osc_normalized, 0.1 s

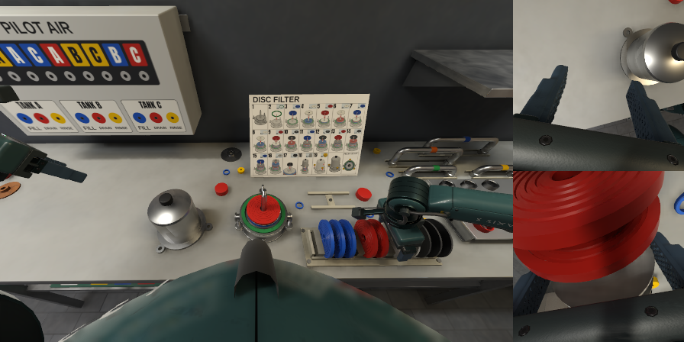R 329 -371 61, 1 -35 -94, 100 0 1, 97. L 379 398 271, 38 -18 -91, -42 -91 0, 61. Base. Head 0 47. Camera 109 0 559, 68 0 -73, 0 -100 0

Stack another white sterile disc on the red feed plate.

[0.000, 0.000, 0.025, 0.000, 0.000, 0.000, -0.59, 0.000, 0.000, 0.000, 0.000, 0.000, 0.000, -0.10, 0.000, 0.000, 0.000, 0.000, 0.000]
